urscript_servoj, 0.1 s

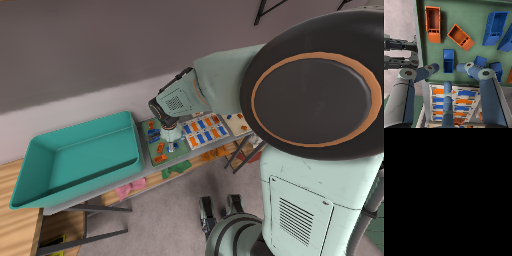R joints -38 17 110 -10 45 49, 338 274 51, 0 0 -100, 100 -8 0, 41, tips 0 -28 147, 24 14 146, -25 14 147. Torso joints 174. Camera 50 206 592, 56 -3 -83, -6 -100 0
servoj([-0.6667, 0.2926, 1.9188, -0.1701, 0.7851, 0.8634])
rq_move(182)
set_thumb([0.000, -0.028, 0.147])
set_index([0.024, 0.014, 0.146])
set_middle([-0.025, 0.014, 0.147])
set_torso([0.174])

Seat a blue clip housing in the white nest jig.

servoj([-0.6598, 0.3111, 1.9337, -0.1661, 0.7455, 0.8577])
rq_move(183)
set_index([0.025, 0.014, 0.146])
